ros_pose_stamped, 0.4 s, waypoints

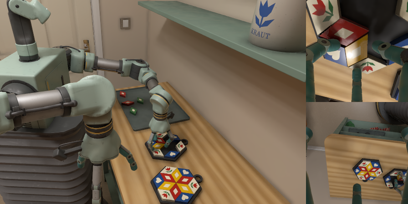R 355 -373 284, 0 0 -100, 0 100 0, 142, tips 0 -82 147, 71 41 147, -71 41 147. L 506 46 39, 0 0 -100, 98 -18 0, 60, tips 0 36 147, 34 -19 146, -34 -20 146. Base. Camera 468 -773 749, 0 86 -51, 100 2 4
right_pose: {position: {x: 0.3546, y: -0.3735, z: 0.2841}, orientation: {x: -0.001, y: -1.000, z: -0.001, w: 0.000}}
right_gripper: {position: 0.1421}
right_thumb: {thumb_x: 0.0000, thumb_y: -0.0818, thumb_z: 0.1467}
right_index: {index_x: 0.0707, index_y: 0.0408, index_z: 0.1467}
right_middle: {middle_x: -0.0707, middle_y: 0.0408, middle_z: 0.1467}
left_pose: {position: {x: 0.5057, y: 0.0460, z: 0.0386}, orientation: {x: -0.767, y: -0.642, z: 0.000, w: 0.001}}
left_gripper: {position: 0.0597}
left_thumb: {thumb_x: 0.0000, thumb_y: 0.0359, thumb_z: 0.1466}
left_index: {index_x: 0.0336, index_y: -0.0193, index_z: 0.1463}
left_middle: {middle_x: -0.0336, middle_y: -0.0196, middle_z: 0.1463}
base: {forward: 0.0000, left: 0.0000, turn_left: 0.000}

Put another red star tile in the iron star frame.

left_pose: {position: {x: 0.4978, y: 0.0635, z: 0.0568}, orientation: {x: -0.788, y: -0.616, z: -0.003, w: 0.001}}
left_gripper: {position: 0.0564}
left_thumb: {thumb_x: 0.0000, thumb_y: 0.0360, thumb_z: 0.1466}
left_index: {index_x: 0.0326, index_y: -0.0188, index_z: 0.1469}
left_middle: {middle_x: -0.0314, middle_y: -0.0183, middle_z: 0.1464}
base: {forward: 0.0000, left: 0.0001, turn_left: 0.000}
